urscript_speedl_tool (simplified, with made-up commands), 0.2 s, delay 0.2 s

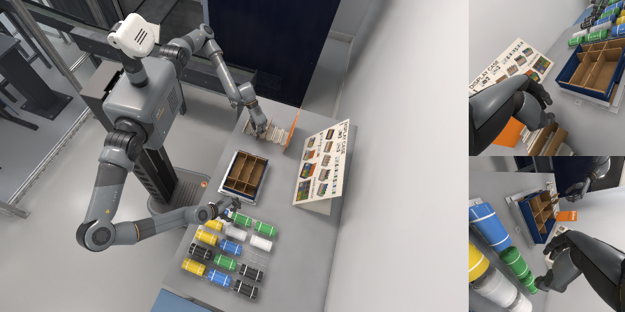R 19 1138 327, 60 76 -25, 37 1 93, 50, tips 17 14 124, 27 80 125, 6 80 125, -13 41 67. L 140 1134 779, 5 99 -9, -62 10 78, 16, tips 16 -31 123, 25 -63 124, 6 -63 124, -13 -40 67. Base. Camera 1275, 2 88 48, 100 -2 0

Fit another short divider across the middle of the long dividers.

right: speedl(in_tool([0.000, 0.000, 0.000, 0.00, 0.00, 0.00]), a=5)
right: rq_move(122)
right: set_thumb([0.000, 0.000, 0.000])
right: set_index([0.000, 0.000, 0.000])
right: set_middle([0.000, 0.000, 0.000])
right: set_ring([0.000, 0.000, 0.000])
left: speedl(in_tool([-0.139, 0.053, 0.042, -0.01, -0.09, -0.73]), a=5)
left: rq_move(214)
left: set_thumb([0.000, 0.000, 0.000])
left: set_index([0.000, 0.000, 0.000])
left: set_middle([0.000, 0.000, 0.000])
left: set_ring([0.000, 0.000, 0.000])
set_base([0.000, 0.000, 0.00])
